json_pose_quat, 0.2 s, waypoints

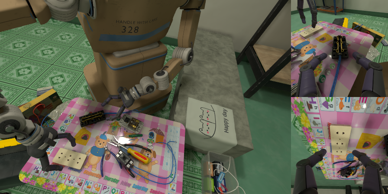R 381 -453 323, 24 24 -94, -71 70 0, 70, tips 0 -44 146, 0 43 147. L 257 -249 301, -11 -88 -46, -99 12 0, 69, tips 0 43 146, 0 -42 147. Camera 638 -340 890, -48 40 -78, 53 84 11
{"right": {"position": [0.381, -0.453, 0.323], "rotation": [0.160, -0.379, 0.909, 0.067], "gripper": 0.070, "thumb": [0.000, -0.044, 0.146], "index": [0.000, 0.043, 0.147]}, "left": {"position": [0.257, -0.249, 0.301], "rotation": [0.390, 0.565, -0.640, 0.346], "gripper": 0.069, "thumb": [0.000, 0.043, 0.146], "index": [0.000, -0.042, 0.147]}}

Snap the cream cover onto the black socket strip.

{"right": {"position": [0.381, -0.454, 0.305], "rotation": [0.161, -0.380, 0.909, 0.067]}, "left": {"position": [0.255, -0.260, 0.293], "rotation": [0.391, 0.564, -0.639, 0.347], "gripper": 0.070, "thumb": [0.000, 0.044, 0.146], "index": [0.000, -0.043, 0.147]}}
